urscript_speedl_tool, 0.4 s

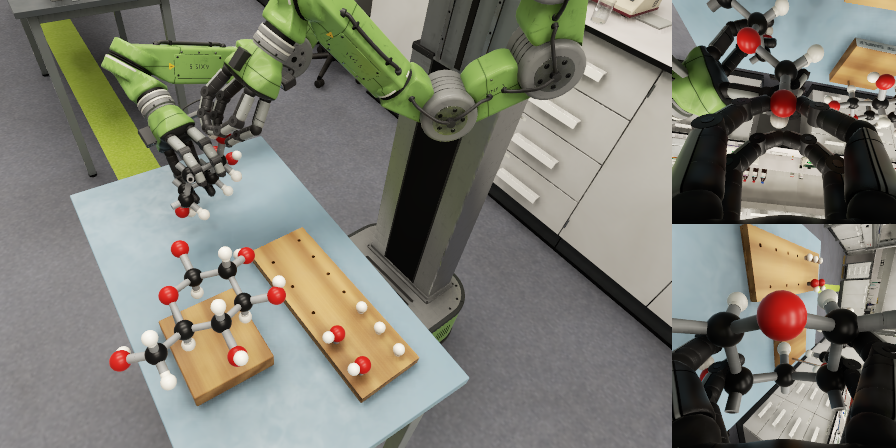R -183 582 623, 58 53 -62, 30 -84 -45, 93, tips 16 -58 146, 18 50 146, -18 51 146, -18 -51 145. L -153 470 629, -53 77 -35, 64 10 -76, 20, tips 18 17 145, 18 -19 146, -18 -5 141, -18 4 141. Base. Camera 716, 6 73 68, 100 -8 0

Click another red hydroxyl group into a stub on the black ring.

speedl(in_tool([0.000, 0.000, 0.000, 0.00, 0.00, 0.00]), a=5) # right
rq_move(98) # right
set_thumb([0.000, 0.000, 0.000]) # right
set_index([0.000, 0.000, 0.000]) # right
set_middle([0.000, 0.000, 0.000]) # right
set_ring([0.000, 0.000, 0.000]) # right
speedl(in_tool([-0.016, -0.003, -0.036, 0.00, 0.00, 0.00]), a=5) # left
rq_move(245) # left
set_thumb([0.000, 0.000, 0.000]) # left
set_index([0.000, 0.000, 0.000]) # left
set_middle([0.000, 0.000, 0.000]) # left
set_ring([0.000, 0.000, 0.000]) # left
set_base([0.000, 0.000, 0.000])
